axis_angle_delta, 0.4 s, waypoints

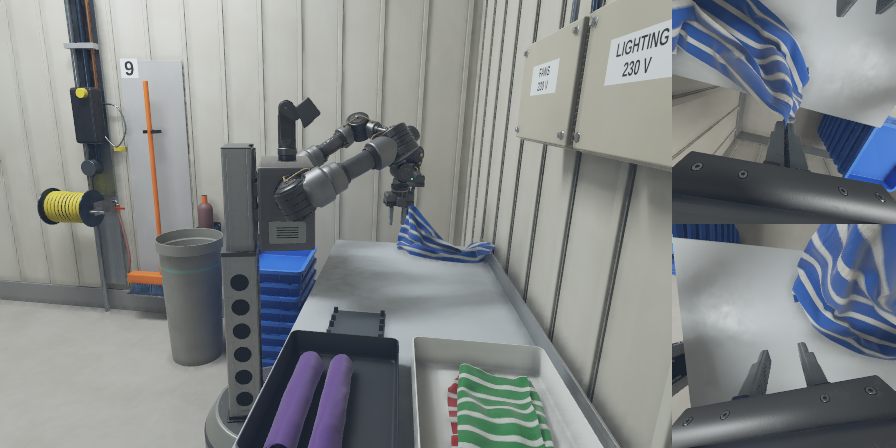R 479 119 143, 0 14 -99, 100 5 0, 38. L 575 267 187, 0 0 -100, -97 24 0, 3. Base. Camera 25 -1486 558, 13 96 -25, 99 -13 1

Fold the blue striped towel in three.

right position: 0.2 -0.5 0.0; rotation: -0.03 0.14 -0.99 0.7
left position: 0.7 -3.9 0.0; rotation: 0.03 0.02 -1.00 3.6; gripper: 0.4
base: 0.9 0.0 3.1
